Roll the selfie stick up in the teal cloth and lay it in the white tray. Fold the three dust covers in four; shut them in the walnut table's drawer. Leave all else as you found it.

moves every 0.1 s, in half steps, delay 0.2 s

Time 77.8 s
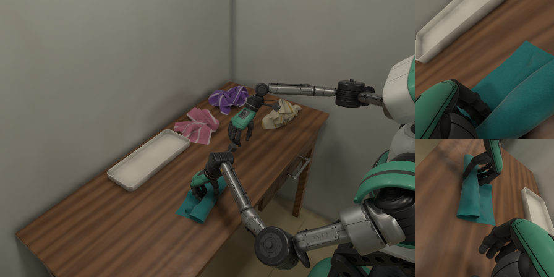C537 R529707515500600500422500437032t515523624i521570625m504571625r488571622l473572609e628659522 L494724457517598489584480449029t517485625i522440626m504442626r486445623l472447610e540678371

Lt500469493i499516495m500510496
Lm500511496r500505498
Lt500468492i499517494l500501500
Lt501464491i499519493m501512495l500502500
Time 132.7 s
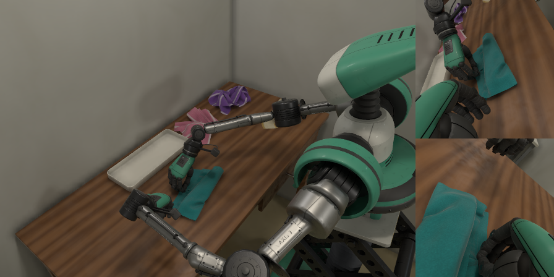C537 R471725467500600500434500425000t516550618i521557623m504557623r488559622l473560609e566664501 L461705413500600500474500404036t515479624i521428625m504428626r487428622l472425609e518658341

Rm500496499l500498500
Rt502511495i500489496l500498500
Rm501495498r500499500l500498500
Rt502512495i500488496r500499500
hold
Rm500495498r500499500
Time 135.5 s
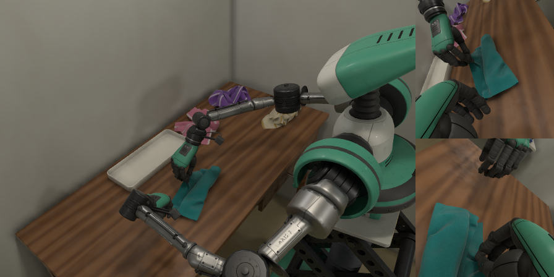C537 R475710466500600500434500425000t516551620i522556625m504554624r488551622l472554609e568656512 L461705413500600500474500404036t515479624i521428625m504428626r487428622l472425609e518658342

R509480496
R506482497
R505484498
R505488498
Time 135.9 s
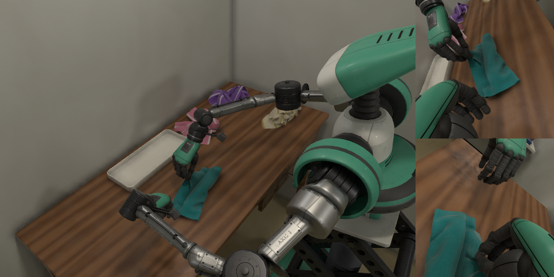C537 R477705465500600500434500425000t516551620i522556625m504554624r488551622l472554609e569654515 L461705413500600500474500404036t515479624i521428625m504428626r487428622l472425609e518658342

hold
R503496499
R501498498
hold
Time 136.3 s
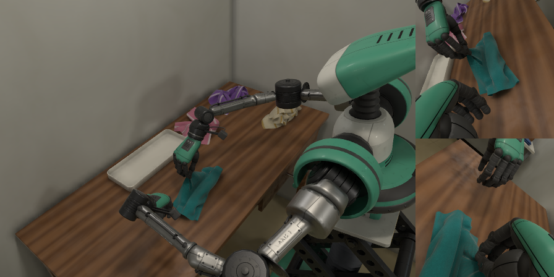C537 R478704465500600500434500425000t516551620i522556625m504554624r488551622l472554609e569653516 L461705413500600500474500404036t515479624i521428625m504428626r487428622l472425609e518658342

hold
hold
hold
hold
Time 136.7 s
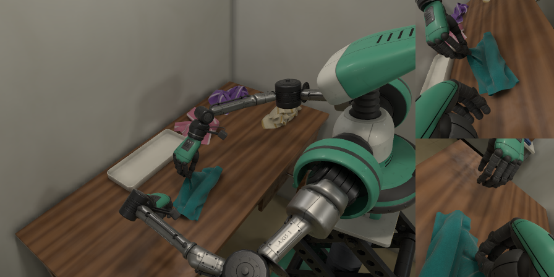C537 R478703464500600500434500425000t516551620i522556625m504554624r488551622l472554609e569653516 L461705413500600500474500404036t515479624i521428625m504428626r487428622l472425609e518658342

hold
hold
hold
R503496499
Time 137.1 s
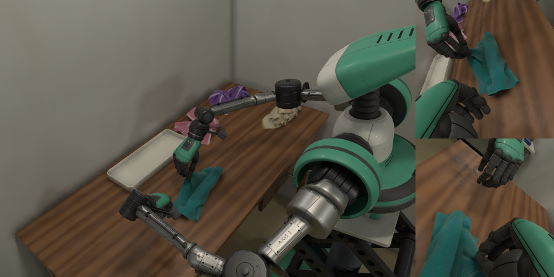C537 R478703464500600500434500425000t516551620i522556625m504554624r488551622l472554609e569653516 L461705413500600500474500404036t515479624i521428625m504428626r487428622l472425609e518658342

R504492500
R505488503
R507486504
R508484502
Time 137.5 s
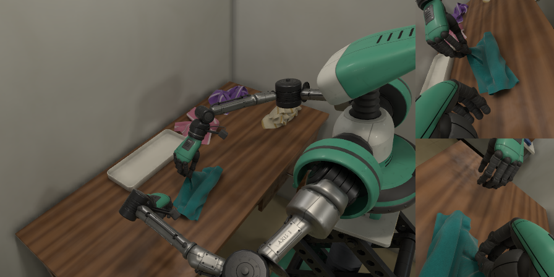C537 R478702464500600500434500425000t516551620i522556625m504554624r488551622l472554609e569653516 L461705413500600500474500404036t515479624i521428625m504428626r487428622l472425609e518658342

R508484502
R508484502
R509482500
R508482502
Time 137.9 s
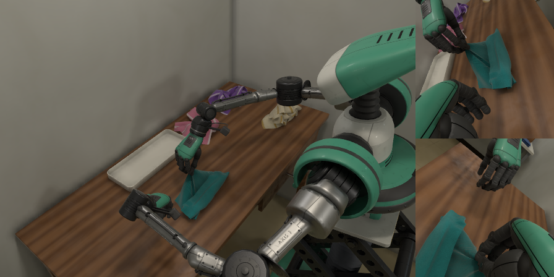C537 R480699465500600500434500425000t516551620i522556625m504554624r488551622l472554609e570652518 L461705413500600500474500404036t515479624i521428625m504428626r487428622l472425609e518658342

R508484502
R508484502e504486509
R509484500
R508484502
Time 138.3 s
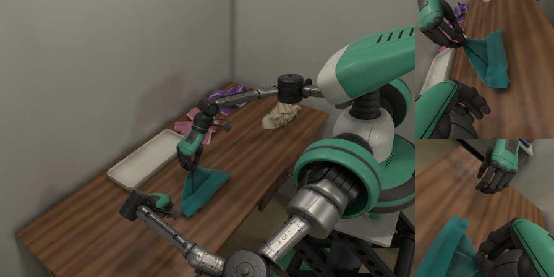C537 R482696465500600500434500425000t516551620i522556625m504554624r488551622l472554609e571651520 L461705413500600500474500404036t515479624i521428625m504428626r487428622l472425609e518658342

R508484502
R508484502
R508484502
R506486501
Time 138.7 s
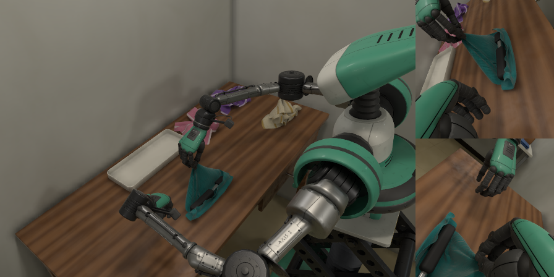C537 R484692466500600500434500425000t516551620i522556625m504554624r488551622l472554609e572648523 L461705413500600500474500404036t515479624i521428625m504428626r487428622l472425609e518658342

R504488500
R504492500
hold
hold
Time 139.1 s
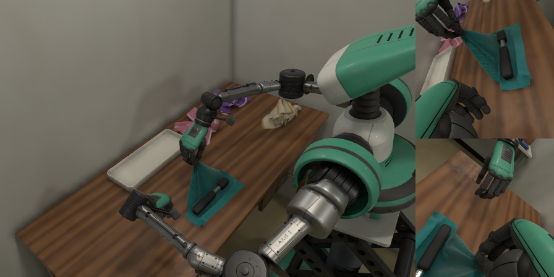C537 R485690466500600500434500425000t516551620i522556625m504554624r488551622l472554609e573647523 L461705413500600500474500404036t515479624i521428625m504428626r487428622l472425609e518658342

hold
hold
hold
hold
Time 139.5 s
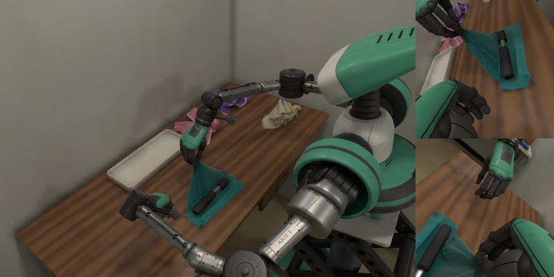C537 R485690466500600500434500425000t516551620i522556625m504554624r488551622l472554609e573647524 L461705413500600500474500404036t515479624i521428625m504428626r487428622l472425609e518658342

hold
hold
R495500504501500503500
R489504508
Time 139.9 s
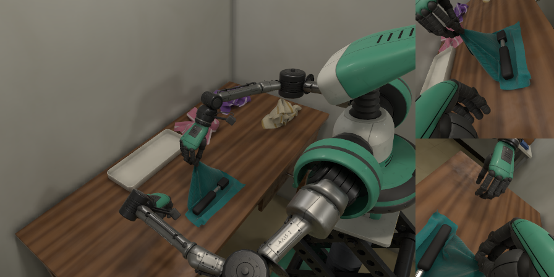C537 R485690466500600500434500425000t516551620i522556625m504554624r488551622l472554609e573647524 L461705413500600500474500404036t515479624i521428625m504428626r487428622l472425609e518658342

R482508511503500504500
R479508513503500506500
R475510516505500507500
R474510518505500507500
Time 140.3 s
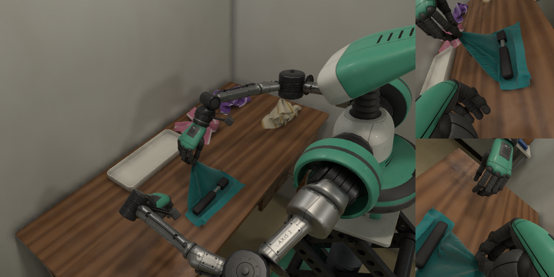C537 R482691468498600501434500425000t516551620i522556625m504554624r488551622l472554609e572647523 L461705413500600500474500404036t515479624i521428625m504428626r487428622l472425609e518658342

R474512518505500507500l500499500
R475512516503500506500
R478516515503500506500
R479520513505500507500
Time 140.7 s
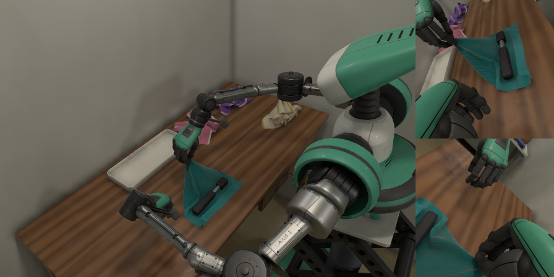C537 R476694472493600505434499425000t516551620i522556625m504554624r488551622l472553609e571648521 L461705413500600500474500404036t515479624i521428625m504428626r487428622l472425609e518658342

R481522513505500507500
R481524513505500507500
R482526511505500507500
R482526511505500507500
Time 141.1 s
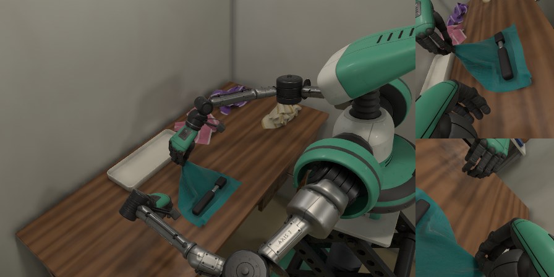C537 R471698475488599508434498425000t516551620i522556625m504554624r488551622l472553609e570650518 L461705413500600500474500404036t515479624i521428625m504428626r487428622l472425609e518658342

R484526512505500507500e498504495
R484526512504500509500
R484524512504500509500
R484526512505500507500
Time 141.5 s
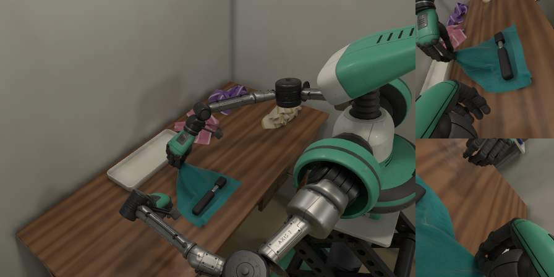C537 R467704477483598512434497425000t516551620i522556625m504554624r488551622l472553609e569652516 L461705413500600500474500404036t515479624i521428625m504428626r487428622l472425609e518658342

R485528510505500507500
R487530507503500506500
R489532508504500505500
R490532506504500505500
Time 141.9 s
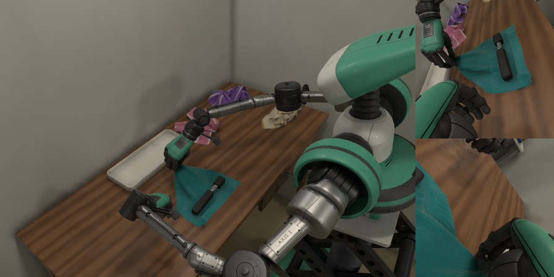C537 R464710480477596515435496424000t516551620i522556625m504554624r488551622l472553609e569655514 L461705413500600500474500404036t515479624i521428625m504428626r487428622l472425609e518658342

R492530507503500506500
R492530507503500506500
R493526505504500505500
R494522503503500504500
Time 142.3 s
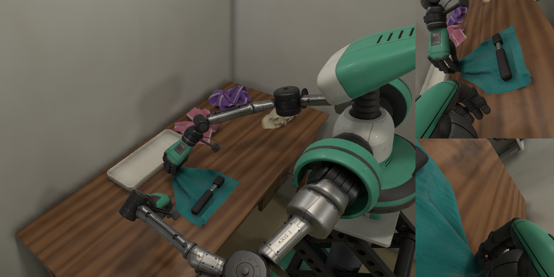C537 R461717481474595517435496424000t517551620i522556625m504554624r488551622l472553609e568659512 L461705413500600500474500404036t515479624i521428625m504428626r487428622l472425609e518658342

R496514503501500503500
R498506503
hold
R500500500
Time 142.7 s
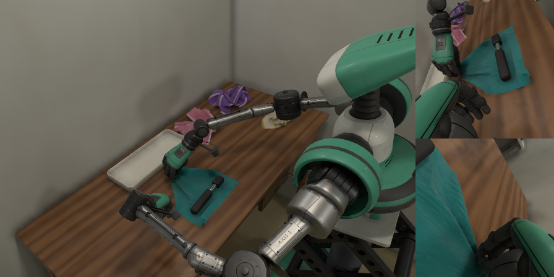C537 R460721482471594519435495424000t517551620i522556625m504554624r488551622l472553609e568661509 L461705413500600500474500404036t515479624i521428625m504428626r487428622l472425609e518658342

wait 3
Ri498486495
Rt500506497i498494498m501492495r500499499
Rt499487505i497514503m502486483r501492491l503497497
Rt498464508i496536502m502485465r503483472l508486485
Rt496448505i496542499m502491456r503488455l509483466
Rt498455500i495532496m501502467r501499461l503491461
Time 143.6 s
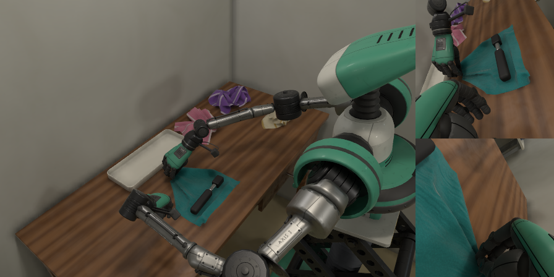C537 R460722482471594519435495424000t517549620i521560626m504551621r488548619l473552609e568661509 L461705413500600500474500404036t515479624i521428625m504428626r487428622l472425609e518658342

Rt500471496i497517496r499507475l499501468
Rt501484497r499505490l498504485
hold
Rr500500498l500500498
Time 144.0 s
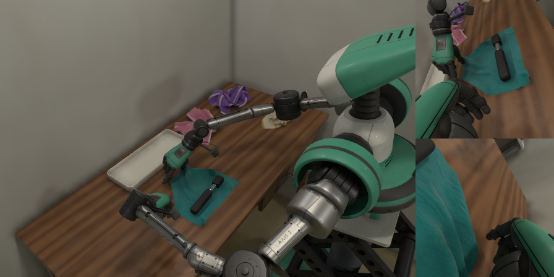C537 R460722482471594519435495424062t515496625i515603625m506543575r491539571l480537566e568661509 L461705413500600500474500404036t515479624i521428625m504428626r487428622l472425609e518658342

hold
Rt500499500
hold
Lt500503501i500496501m500503498r500500499
Lt499512502i498485502m500517488r501510496l501505499
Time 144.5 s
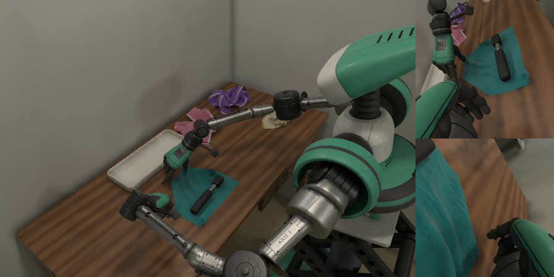C537 R460722482471594519435495424071t515488623i515604624m506544574r490540566l478539560e568661509 L461705413500600500474500404036t515479624i521428625m504428626r487428622l472425609e518658342

Lt500522501i496478501m501525472r501524480l504523491
Lt501525499i495473497m502524457r502530460l507535472
Lt501521498m502512463r502519455l505528457
Lt500513497i498490497m501503479r502508470l502511465
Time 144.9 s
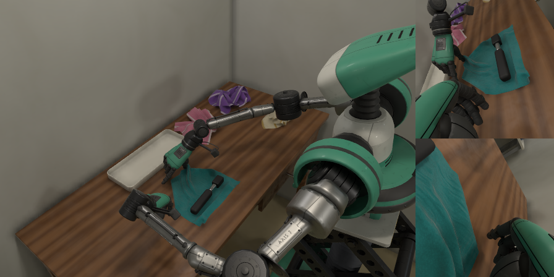C537 R460722482471594519435495424071t515488623i515604624m506544574r490540566l478539560e568661509 L461705413500600500474500404046t515490626i519413627m504445612r488440615l474434607e518658342

Lm500500493l500500480
Lm500500498r500500497l500499493
Li500499500r500499495l500500496
Lt500501500
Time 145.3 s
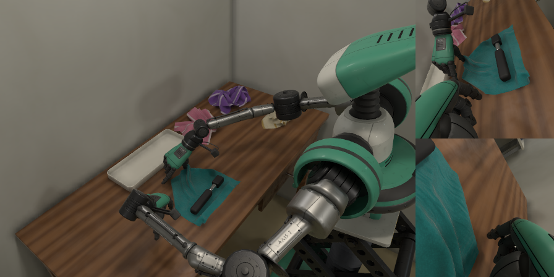C537 R460722482471594519435495424071t515488623i515604624m506544574r490540566l478539560e568661509 L461705413500600500474500404070t515511623i515395624m506457575r490460571l479461564e518658342

Lr500500498
Lr500500499
hold
hold
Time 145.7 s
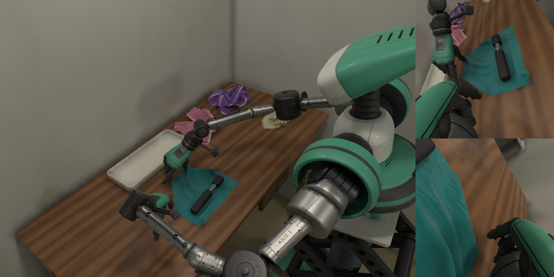C537 R460722482471594519435495424071t515488623i515604624m506544574r490540566l478539560e568661509 L461705413500600500474500404072t515512623i515394623m506457575r490459566l479461560e518658342

R501490498t500502501i500497501 L507500504502502501500t500492502i500509502
R503480499t500508501i500492501 L512502507501504503500t500486502i500514502
R503468499t500511501i500488501 L519504511502506505500t500484501i500516501
R505462498t500512501i500490500 L524504514502508505500t500488500i500512500
R512460495t500512500e504476525 L526504515502508505500t500490500i500512500
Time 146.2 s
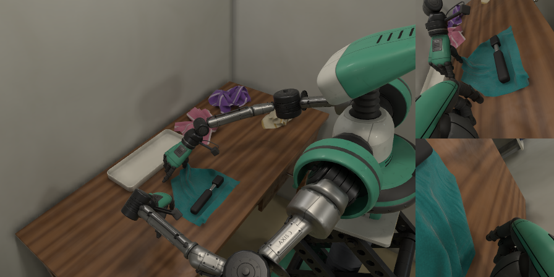C537 R460719482471594519435495424062t515493624i515597626m506544574r490540566l478539560e568660510 L462705414499600501472500404056t515502625i515405625m506457575r490459566l479461560e518657341

R518462496t500512500i500494499 L526504515503508506500t500488500i500513500
R531472494499500497500t500511500i500490500 L528504516503508506500t500487500i500512500
R545482493498498495500t500511500i500489500 L529506514503510506500t500490500i500505500
R559490492498498495500t500510500i500489500 L528506516504510505500t500497500
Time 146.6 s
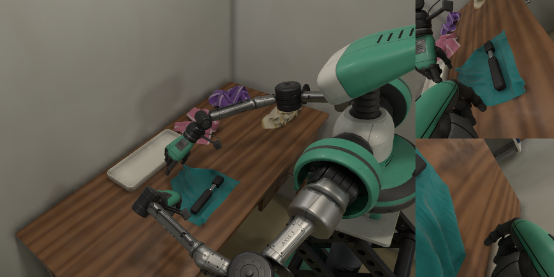C537 R463711481471594519435495424042t515508625i515587626m506544574r490540566l478539560e570656516 L468707417494600503466500406034t515488625i515422625m506457575r490459566l479461560e520656339

R568494490497498496500t500499500i500499500 L526504515504508505500t500497499i500507499m500500499r500500499l500500499
R569496491496498495500t500506499i500492499m500500499r500500499l501501499 L528504516502508505500t500500499i500502500r500501500l501500500
R570498489497498494500t500499500i500497500m499500500r499500500e535492543 L528504516502508505500t500497500i500503500
R570500489497498494500t500504500i500496500m500500501r500500501 L528506516503508506500t501487498i501511498m500500498r500500498l500500498
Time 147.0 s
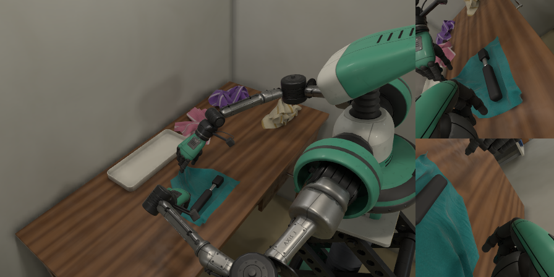C537 R478708479474595517436496423029t515516625i515576626m506544574r490540566l479539560e579655529 L474708421490599506459501409023t515480624i515429625m506457574r490460566l479461559e521653336

R570498489497498494500t500504499i500496499m500500501r500500501 L526504515503510506500t500499500i500501500m500500501r500499500l499500500
R571498492497498494500t501516497i501484496m500500498r500501498l500500498 L526504515503510506500i500497500r500500501l500500501
R569500491497498494500t500501500i500499500m500500499r500500499l500499500 L526506515503508506500
R570500489497498494500t500507499i500494499m500500498r500500498l500500499 L526506515502508505500t500502501
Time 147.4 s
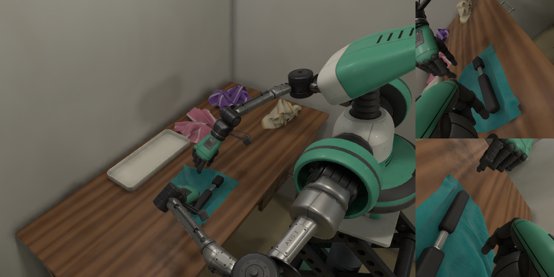C537 R492708477477596515437497423021t515521624i516571625m506543574r490540566l479540559e585654535 L479709424486599508453501412015t515475623i516432625m506457573r490460565l478461559e522652335

R569500488498498495500t499494502i499509502m500500501r500500501l500500501e534492526 L523508513503506504500
R560502490498498495500i499506501l500500501 L516512512503504502500
R551506492498498495500 L513516510
R536514493m500500501 L509520508
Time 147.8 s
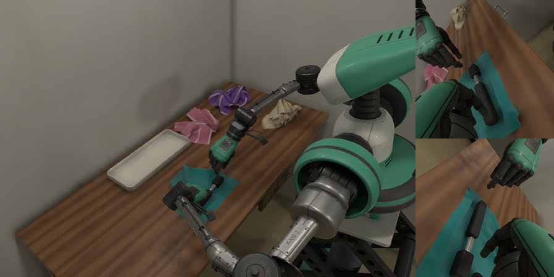C537 R507708474480597513438498422016t515525624i515568625m506543573r490540565l479539559e593653541 L484711427483598511449501414021t515479625i516428625m506457575r490460567l479461560e523651334

R524518495499500497500 L509520505
R515522494 L509520505
R510524494 L509520505
R508526493 L508518507
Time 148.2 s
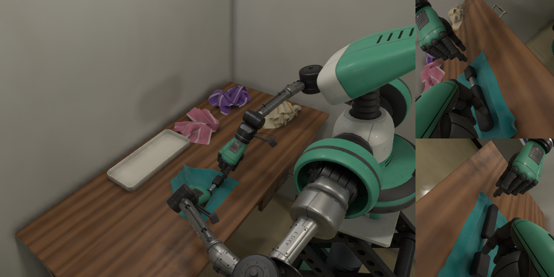C537 R514711473483598512438499421021t515522625i515572625m506543574r490540566l478539559e597654544 L487715429483598512448501414021t515478625i516428625m506457575r490460567l479461560e523653335

R507526495 L508518507e498504503
R507526495 L508520507
R507524495 L506518506499500502500
R506520497 L507516504
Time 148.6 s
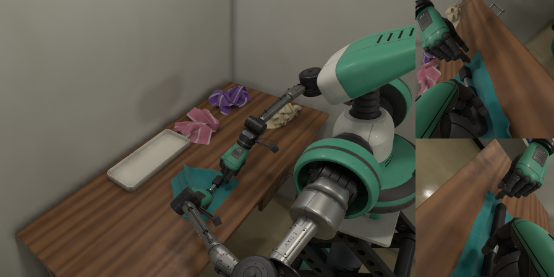C537 R516717472483598512438499421021t515522625i515572625m506543574r490540566l478539559e598657543 L488719430483598512448501414021t515478625i516428625m506457575r490460567l479461560e523655335

R505514498 L505512503
R504510497 L503508502
L503504502
L502502501
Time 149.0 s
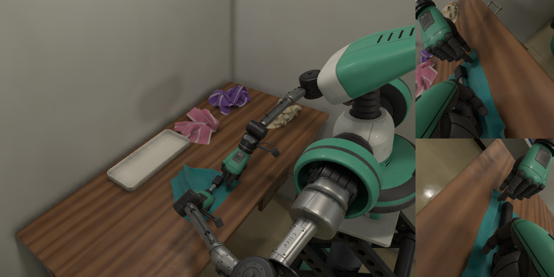C537 R517721471483598512438499421021t515522625i515572625m506543574r490540566l478539559e599660543 L490723431482598511448500414021t515478625i516428625m506457575r490460567l479461560e523657336

hold
hold
R502500501
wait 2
L501498498
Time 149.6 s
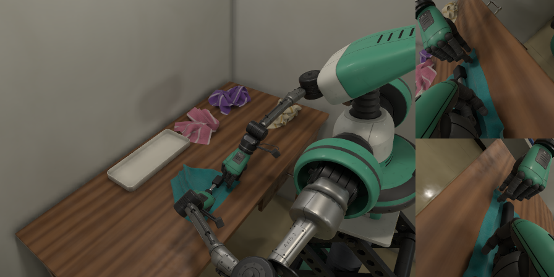C537 R518722471483598512438499421021t515522625i515572625m506543574r490540566l478539559e599660543 L490723431482598511448501414021t515478625i516428625m506457575r490460567l479461560e523657336

hold
L503498499
hold
hold
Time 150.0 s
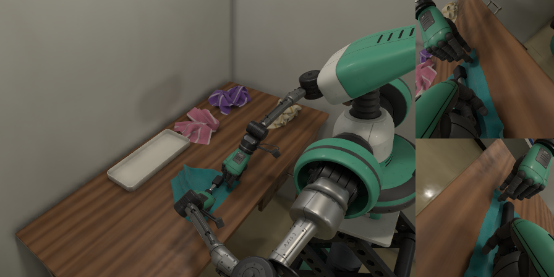C537 R518722471483598512438499421021t515522625i515572625m506543574r490540566l478539559e599660543 L490723431482598511448500414021t515478625i516428625m506457575r490460567l479461560e523657336

hold
R499502497 L500502500
R499506497 L502506501
R500510496 L503510504
R498510495 L504510505
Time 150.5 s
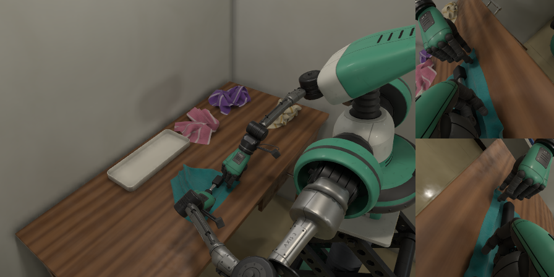C537 R517722470483598512438499421021t515522625i515572625m506543574r490540566l478539559e599660542 L490723431482598511448500414021t515478625i516428625m506457575r490460567l479461560e523657336

R497510496 L503508502
R498508499 L502506501
Rt500500499 L499504502
L499506502
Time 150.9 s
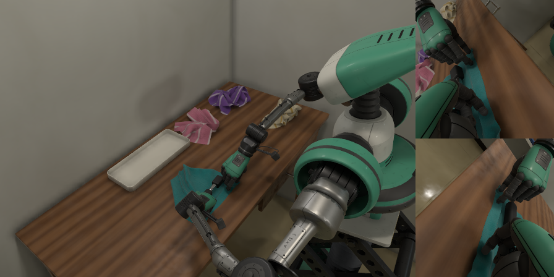C537 R517724470483598512438499421022t515521625i515572625m506543574r490540566l478539559e598661542 L491725431482598511448500414021t515478625i516428625m506457575r490460567l479461560e523658336

Rt501500499
R502504501t501501500 L500504500
hold
hold
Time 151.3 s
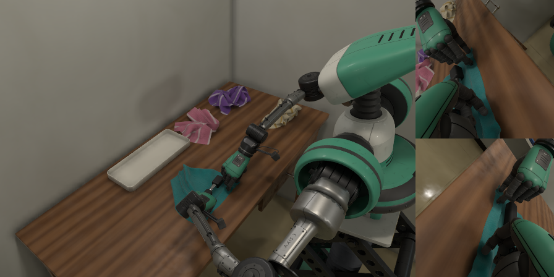C537 R517724470483598512438498421022t514521624i515572625m506543574r490540566l478539559e598661542 L491725432482598511448500414022t515479625i516428625m506457575r490460567l479461560e523658336

R500504500t501502500i500497500 Lt500496500i499501501
R498504499t501504500i500495500 L499504502t500494500i499503501
L501504503i499504500
R498504499t500504500i500494500 L501504503t500494500i500507500
R497504498t500504500i500494500 L503504504t501494500i501507500
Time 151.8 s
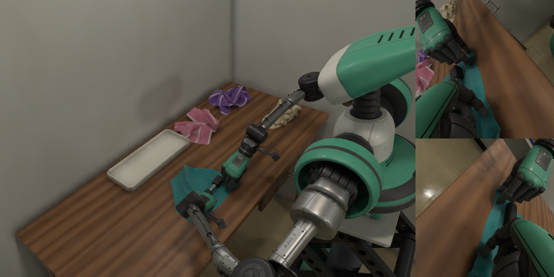C537 R517724469483598512438498421020t515523624i515571626m506543574r490540566l478539559e598661542 L491725432482598511448500414019t514476625i515429626m506457575r490460567l479461560e523658336

Rt500504500i500494500 L502504505i501506500
R498506499t501504500i501493499 L502504505t501494500i501507500
R498506499t500504500i501493499 L503504504t501494500i501507500
R498504499i501493499 Lt501493499i501507499
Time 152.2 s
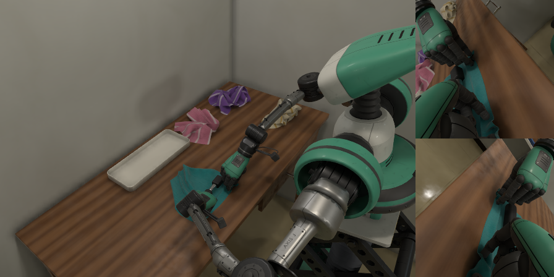C537 R516724469482598511438498421013t515527624i515566626m506543574r490540566l478539559e597661541 L491725433482598511448500414011t514472625i515435626m506457575r490460567l479461560e523659337

R498504499t500504500 L502504501t501493499i501508499
R497504498t500505500i500497500 L502504501t500494499i501508499
R497504496i500497501 L501504503t500496500
R497504496t501506500i500497501 Lt500497500i501506499
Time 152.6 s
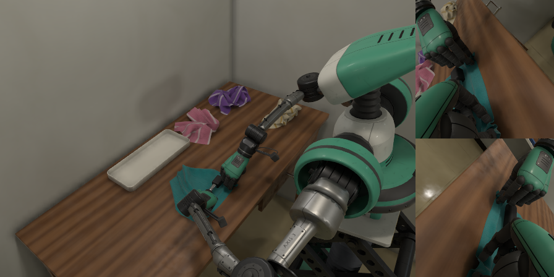C537 R516724468483598512438499421007t514529625i516559625m506543574r490540566l478539559e597661541 L492725434482598512448501414000t515463624i516443626m506457575r490460567l479461560e523660337

Rt501506500i500496500 L500506500t500497500i501506499
Rt501505500i501495500 Lt500495500
Rt500505500i501495500 Li501506499
R500506500t500505500i501494499 L499504497i500503499
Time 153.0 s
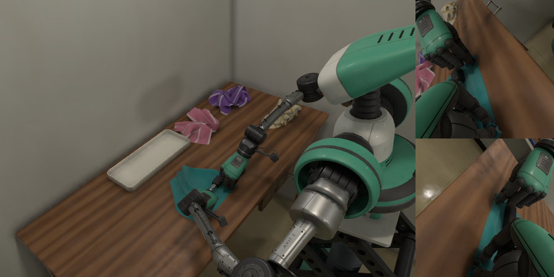C537 R516724468482598512438498421000t515535625i516555626m506543574r490540566l478539559e596662540 L492725434482598512448501414000t515462625i517446626m506457575r490460567l479461560e523660337

Rt500506500i501494498 Lt501490496i502512496m500500499r500500499l500500499
Rt501507499 Lt501482493i503520492m500500497r500500497l500500497
Ri500498499 Lt503475490i505525489l501500497
Rt502511496i502490497m500500499r500500499l501500499 Lm500500497r500500497
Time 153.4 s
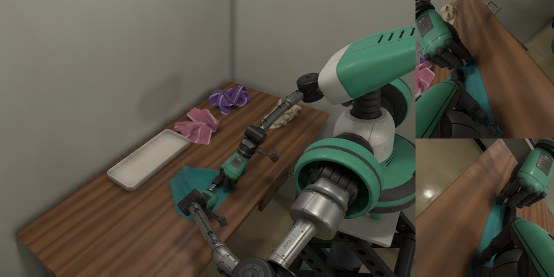C537 R516724468483598512438498421000t514538626i517553626m506543574r490540566l478539559e596662540 L492725434482598511448501414000t515461625i517447626m506457574r490460566l479461560e523660337

Rt502519493i503481493m500500497r500500497l501500497 Lt502474490i503525489m500500497r500500497l501499497
R497502501t503525489i504475489 L497500501499500497500m500500497
R496496503499500497500m500500497r500500497l501500497 L496494503m500500497r500500497l500500498
R494486506497500496500t503525490i502477489m500500497r500500497l501500498 L494486503497500496500m500500497r500500497l500500498
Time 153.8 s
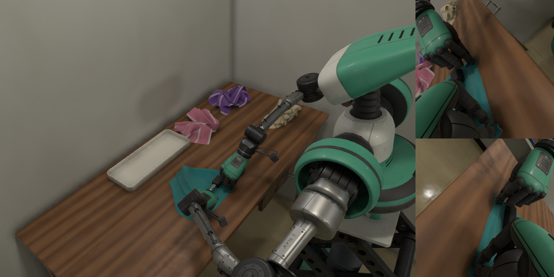C537 R516724468483598512438499421000t515538625i519551626m506543572r490540564l479539558e596662540 L492725434482598511448500414000t515460625i517447626m506457570r491460562l479460556e523660337

R494478506496500495500t503522492i502480491m500500497l500500498 L494478503497500496500t502478491i503523490m500500497l500500498
R494476506496500495500t502515495i501486495m500500497r500500497l500500498 L494474503497500496500t501484495i502516494m500500497r500499497l500499498
R493476505496500495500t502513496i501488496m500500497l500500498 L493474505496500495500t501487496i502514495m500500497l500499498
R490478506497500494500m500500497r500501497l500501498 L490478506497500494500m500499498
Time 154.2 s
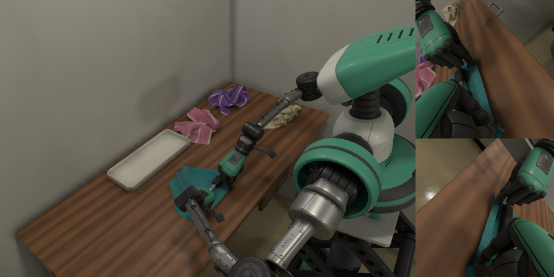C537 R514721468486598510438499421000t514539625i517552626m506543569r490540561l479539555e595660541 L491722434485598510448501414000t515460625i518447626m506457566r491460559l479460553e522661338

R487480507497500494500m500500497l500501498 L489480508497500494500i502515495m500499498r499499499l500499499
R485484510495500493500m500500497r500501498 L485484510495500493500m500499499
R483486514493500492500m500501498r500501498l500501499 L482488511494500490500m500499499r499499499l500499499
R480488514494500490500m500501498l500501499 L480490512492500489500r500498499
